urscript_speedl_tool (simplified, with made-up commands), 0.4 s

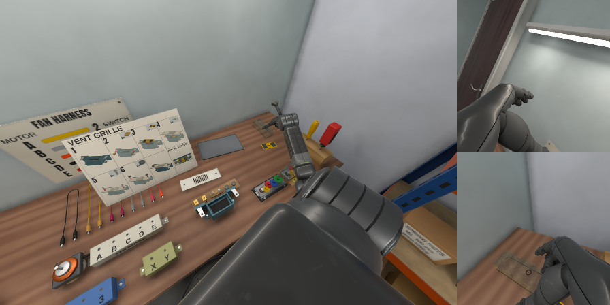R 238 530 711, -44 76 48, 73 0 68, 62, tips 15 -6 124, 15 99 126, 7 43 74, -10 40 66, -21 39 60. L -508 49 49, -33 28 90, 91 33 24, 96, tips 15 12 123, 21 -106 124, 4 -106 125, -13 -107 122, -28 -104 102. Base. Head -42 47. Camera 640, 0 74 68, 100 -1 0

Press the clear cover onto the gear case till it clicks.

right: speedl(in_tool([0.035, 0.080, 0.098, -0.19, 0.05, 0.24]), a=5)
right: rq_move(91)
right: set_thumb([0.000, 0.000, 0.000])
right: set_index([0.000, 0.000, 0.000])
right: set_middle([0.000, 0.000, 0.000])
right: set_ring([0.000, 0.000, 0.000])
right: set_little([0.000, 0.000, 0.000])
left: speedl(in_tool([0.000, -0.001, 0.003, 0.00, 0.00, 0.00]), a=5)
left: rq_move(0)
left: set_thumb([0.000, 0.000, 0.000])
left: set_index([0.000, 0.000, 0.000])
left: set_middle([0.000, 0.000, 0.000])
left: set_ring([0.000, 0.000, 0.000])
left: set_little([0.000, 0.000, 0.000])
set_base([0.000, 0.000, 0.000])
set_head([0.00, 0.00])
